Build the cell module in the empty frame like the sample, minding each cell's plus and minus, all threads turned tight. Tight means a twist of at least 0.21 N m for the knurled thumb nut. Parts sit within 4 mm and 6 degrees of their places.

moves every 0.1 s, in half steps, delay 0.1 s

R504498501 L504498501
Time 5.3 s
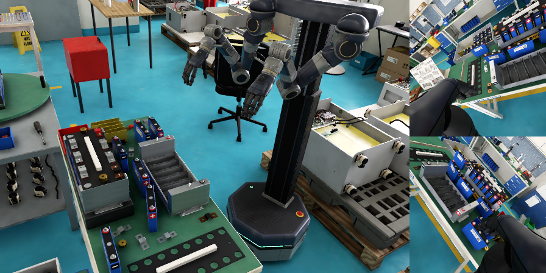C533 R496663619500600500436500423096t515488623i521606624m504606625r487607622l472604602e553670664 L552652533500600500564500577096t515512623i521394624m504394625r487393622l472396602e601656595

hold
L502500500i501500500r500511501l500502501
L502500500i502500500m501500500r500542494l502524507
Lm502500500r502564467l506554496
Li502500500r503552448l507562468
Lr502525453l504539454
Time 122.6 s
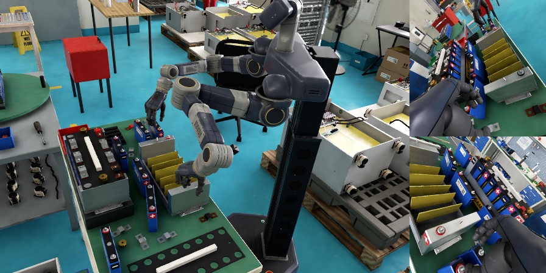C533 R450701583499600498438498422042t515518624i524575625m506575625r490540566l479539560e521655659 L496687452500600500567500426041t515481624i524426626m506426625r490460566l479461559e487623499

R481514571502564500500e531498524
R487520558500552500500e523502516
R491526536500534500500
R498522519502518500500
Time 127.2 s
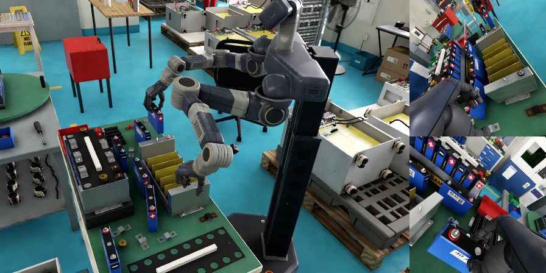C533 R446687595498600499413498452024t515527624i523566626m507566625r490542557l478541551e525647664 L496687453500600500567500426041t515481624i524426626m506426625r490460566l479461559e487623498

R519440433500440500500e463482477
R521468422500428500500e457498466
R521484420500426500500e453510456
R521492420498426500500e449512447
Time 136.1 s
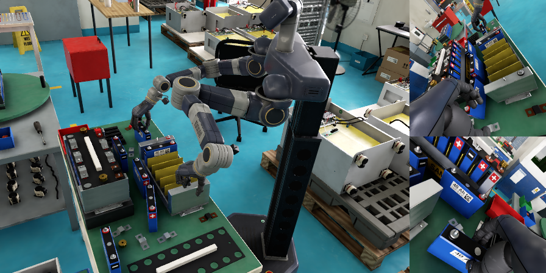C533 R431717588499600499415498447027t515524625i524566626m507567626r490540566l478539559e515660651 L496687452500600500567500426041t515481624i524426626m506426625r490460566l479461559e487623498

Rt504536486i497482494m499484494
Rm499484493r500500497
R502486500i498482494r500500497l500500498
R500466500l500500498
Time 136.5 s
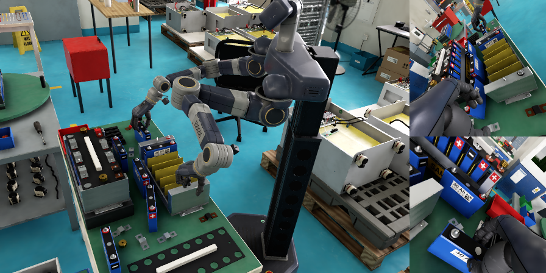C533 R431717588499600499415499447024t515527624i523566626m506566625r490540562l479539556e515660651 L496687452500600500567500426041t515481624i524426626m506426625r490460566l479461559e487623498

R500446500r500500497l500501498
R502436500r500500497l501501498
R504444499e491470504
R504466497r500501498l500501498
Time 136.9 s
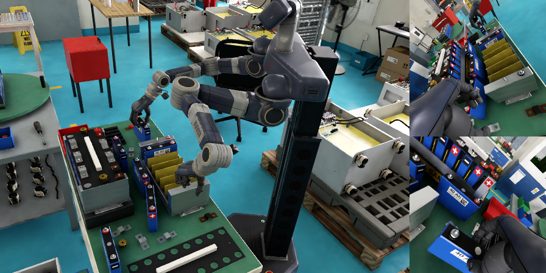C533 R431708588499600499415499447024t515527625i524566626m506566625r491540559l479540554e514655653 L496687452500600500567500426041t515481624i524426626m506426625r490460566l479461559e487623498

hold
hold
Rr499501498l500501499
R504478499
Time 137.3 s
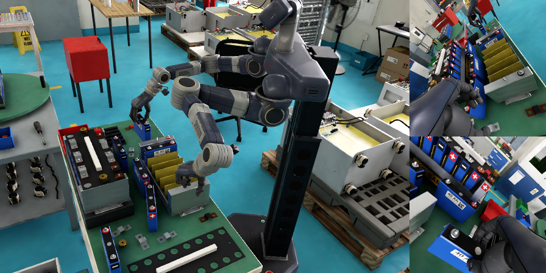C533 R431706588499600499415499447024t515527625i524566626m506566625r491541558l479541552e514655653 L496687452500600500567500426041t515481624i524426626m506426625r490460566l479461559e487623498

R504456499
R505428495500498500500
R510404488500492500500e485458499
R522398469500474500500e485456497
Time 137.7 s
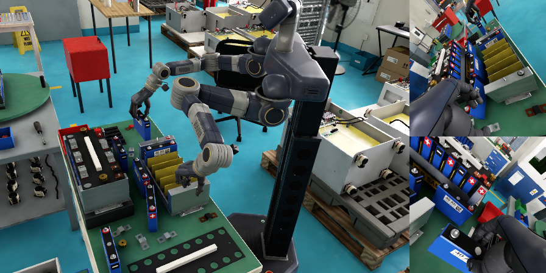C533 R431695588499600499416499446024t515527625i524566626m505566625r490542556l478542551e513649653 L496687453500600500567500426041t515481624i524426626m506426625r490460566l479461559e487623498

R540414445500452500500e481468487
R550442425500438500500e477486476
R553468418500434500500e470500463
R553484418500432500500e469506457
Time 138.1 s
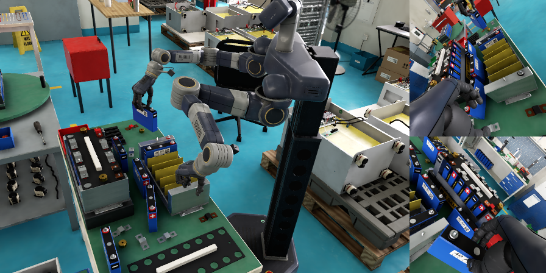C533 R440680575499600499443499418024t515527625i525566626m505566625r490542556l478542551e508645649 L496687452500600500567500426041t515481624i524426626m506426625r490460566l479461559e487623498

R556492420500432500500e468508451
R557494419500430500500e464508440
R556492420500430500500e462502430
R555496418498432498500t503534486i497481494r500501500e465498427
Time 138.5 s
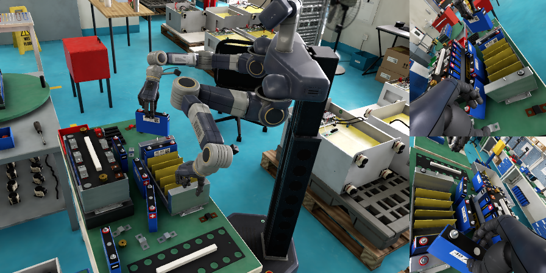C533 R451680556500600499492499400024t515527625i525566626m505566625r490542556l478542551e500646636 L496687452500600500567500426041t515481624i524426626m506426625r490460566l479461559e487623498

R555504418498432498500e468500419
R549522429500440500500e474504421
R539546448500454500500e485516436
R524556469500470500500e495524456
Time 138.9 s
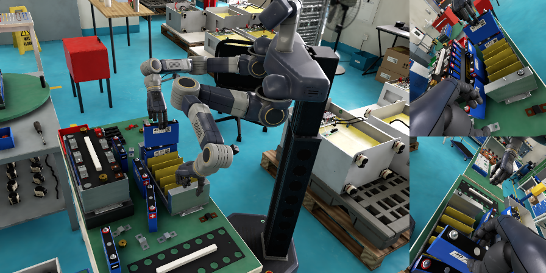C533 R461683541501600498535498407024t514527625i525566626m505566625r490542556l478542551e496647623 L496687452500600500567500426041t515481624i524426626m506426625r490460566l479461559e487623498

R512548489e500522480
R504526501500498502500e503514495
R503506505e502504500
Re500498498
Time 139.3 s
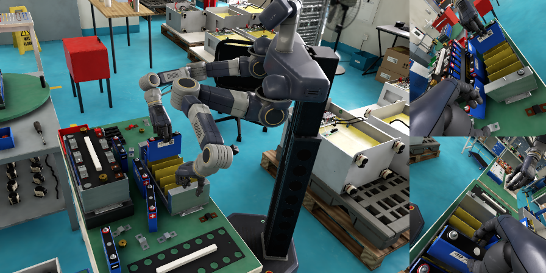C533 R464694537501600499548499412024t514527625i525566626m505566625r490543556l478542551e495652618 L496687452500600500567500426041t515481624i524426626m506426625r490460566l479461559e487623498

hold
hold
hold
hold
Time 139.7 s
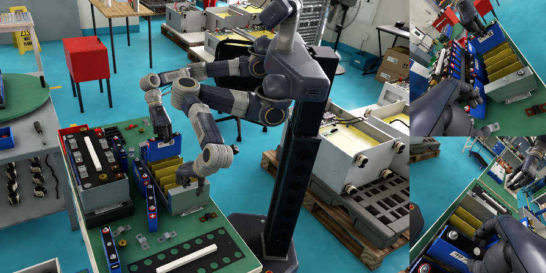C533 R464694537501600499548499412024t514527625i525566626m505566625r490543556l478542551e496652618 L496687452500600500567500426041t515481624i524426626m506426625r490460566l479461559e487623498

hold
R503492504
Rt505534486i496481493m500485494
hold
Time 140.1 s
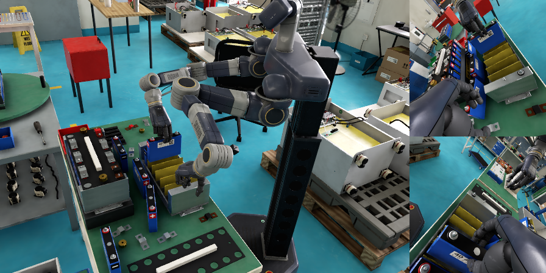C533 R464694537501600499548499412024t514527625i524566626m505566625r490543556l478542551e496652618 L496687452500600500567500426041t515481624i524426626m506426625r490460566l479461559e487623498

hold
R506514501500502498500
R506538501500504498500
R506548501498504498500
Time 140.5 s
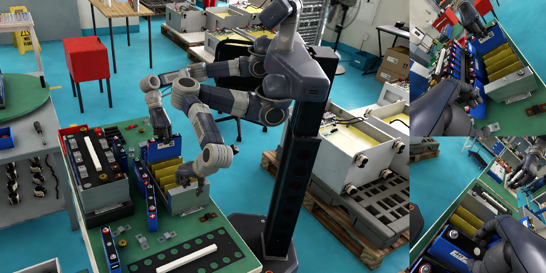C533 R465699537502600499547498412024t515527625i523566626m506566625r490543556l478542551e496655618 L496687452500600500567500426041t515481624i524426626m506426625r490460566l479461559e487623498

R504544501e503520495
R502538502e503512495
R504530501e503512493
R504526501e503514493
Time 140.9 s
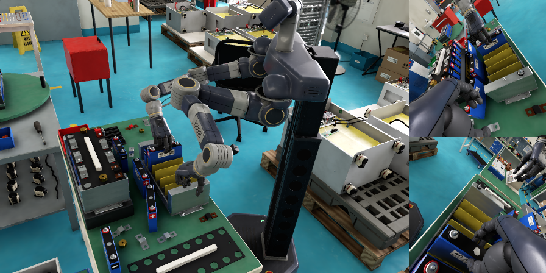C533 R465708537503600498546497411024t515527625i523566626m506566625r490543556l478542551e498658618 L496687452500600500567500426041t515481624i524426626m506426625r490460566l479461559e487623498

R502526502e503512493
R502512502e501506494
Re499500496
hold
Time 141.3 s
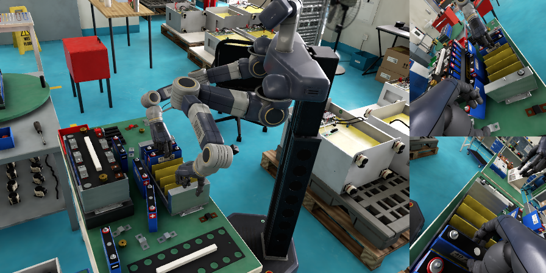C533 R465714537503600498546497411024t514527624i523566626m506566625r490543556l478542551e498661617 L496687452500600500567500426041t515481624i524426626m506426625r490460566l479461559e487623498

R504492501
R504498501t504526491i498485495m500488495
Rt501509498i499495499m500496499
Rt500499500i500501500m500501500
Rt500498500i500502500m500502500
Rt500498500i500504500m500504500
R502498502t500497500i500505500m500505500
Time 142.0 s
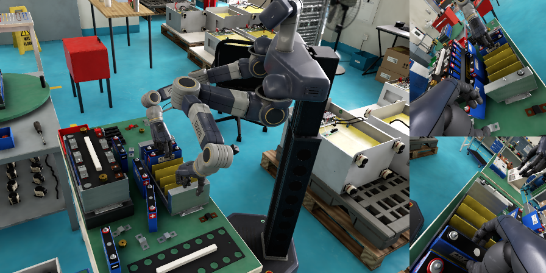C533 R465714536502600498546497411029t514524625i523567626m506568626r490543556l478542551e499661617 L496687452500600500567500426041t515481624i524426626m506426625r490460566l479461559e487623498

Rt501496500i500505500r500499502l501498502
Ri501503500r500498506l500499503
Rt501498499i501501499r500500505l501498505
Rt501498499r500499503l500499503
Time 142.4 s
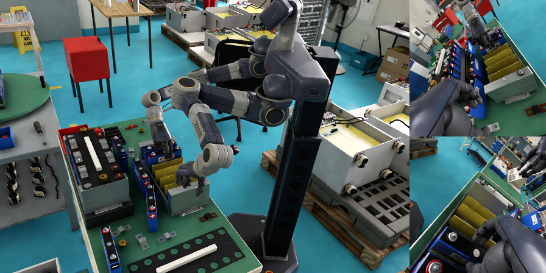C533 R465713536502600498546497411036t514521625i523573626m506572626r490541560l478541554e498661617 L496687452500600500567500426041t515481624i524426626m506426625r490460566l479461559e487623498

R503496504m501500500r500500502
R503480504t501498500r500500502l500500502
R500460500500504500500t501499500r500500502
R490444490500522500500r500500502
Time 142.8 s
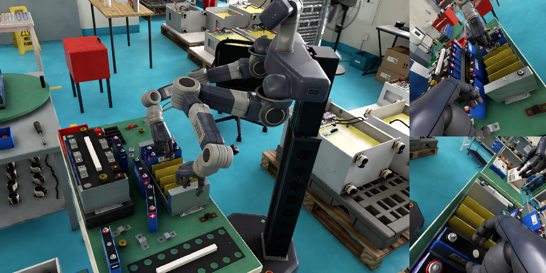C533 R465711536502600498545497411036t515521624i524572625m507572626r490541563l478540557e498660617 L496687452500600500567500426041t515481624i524426626m506426625r490460566l479461559e487623498

R481440477500542500500t500501501r500500502l500500502e493472514
R475456468500558500500r500500502e494476513
R472476463500566502500e497486507
R470492459500568502500r500499501l501499501e496486499
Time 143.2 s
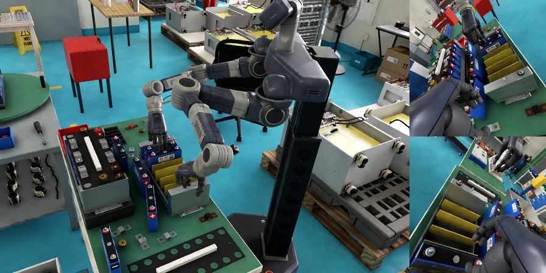C533 R460700531502600498512498401036t515521625i524572625m507572626r490541565l478540559e497655620 L496687452500600500567500426041t515481624i524426626m506426625r490460566l479461559e487623498

R470500459500570500500e492482489
R470502459500570500500e490478480
R470502459500570502500e488474468
R470504459500570502500e487474456
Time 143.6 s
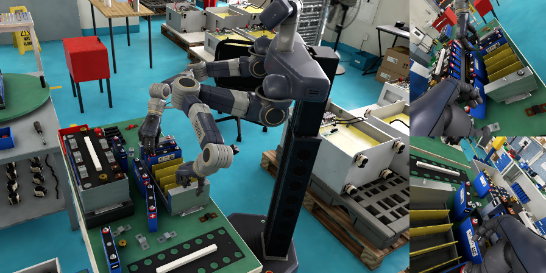C533 R452700521500600498460499408036t515521625i524572625m507572626r490540566l479539560e495650616 L496687452500600500567500426041t515481624i524426626m506426625r490460566l479461559e487623498

R471506459500568502500e488478441
R470510461500566502500e492486430
R473516465500562502500e497494423
R481522475500548500500e502502436
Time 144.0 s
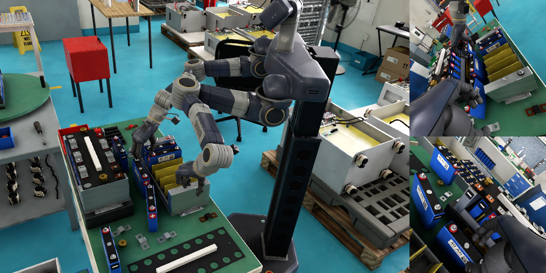C533 R445702512499600499420498440036t515521625i524572625m507572626r490540566l479539560e493646601 L496687452500600500567500426041t515481624i524426626m506426625r490460566l479461559e487623498

R489526488500530500500e504508456
R495518497
hold
hold
